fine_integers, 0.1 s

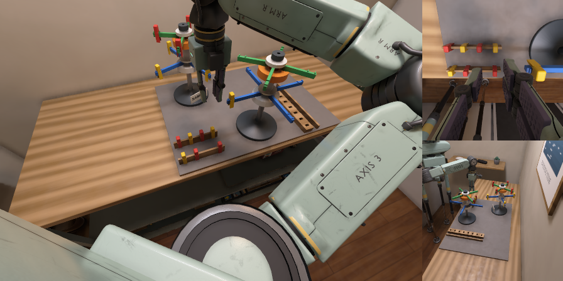R 598 154 221, 1 -1 -100, 64 -77 1, 28. Base. Camera 226 24 537, 56 19 -81, 33 -95 0
59788,15401,22138,29494,10573,66,2809,0,0,0

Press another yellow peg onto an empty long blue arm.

57580,18132,18238,29546,10589,55,2808,1,1,0
